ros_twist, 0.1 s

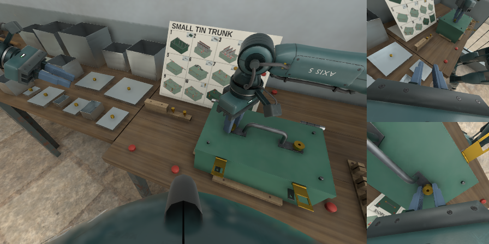R 415 -138 928, 0 0 -100, -63 78 0, 24. L 538 352 997, 8 -82 -57, -100 -9 0, 24. Base. Head 0 48. Camera 108 0 1285, 67 0 -74, 0 -100 0

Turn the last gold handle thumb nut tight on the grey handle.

right_twist: {linear: {x: 0.000, y: 0.000, z: 0.000}, angular: {x: 0.00, y: 0.00, z: 0.03}}
right_gripper: {position: 0.000}
left_twist: {linear: {x: 0.000, y: 0.000, z: 0.000}, angular: {x: 0.00, y: 0.00, z: 0.00}}
left_gripper: {position: 0.024}
cmd_vel: {linear: {x: 0.000, y: 0.000}, angular: {z: 0.00}}
head: {pan: 0.00, tilt: 0.00}
